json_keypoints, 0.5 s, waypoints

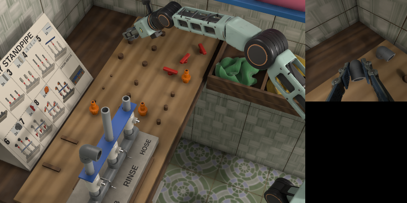R 894 -101 83, 70 -7 -71, -10 -99 0, 32. Base. Camera 68 777 1156, 40 -48 -78, -77 -63 0
{"arm": {"points": [809.8, -92.3, 167.8, 896.7, -75.6, 82.7, 891.3, -127.0, 82.8]}, "base": [0.0, 0.0, 0.000]}

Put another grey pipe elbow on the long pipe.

{"arm": {"points": [677.8, 21.2, 243.0, 762.8, 26.1, 157.9, 761.6, 6.2, 157.9]}}
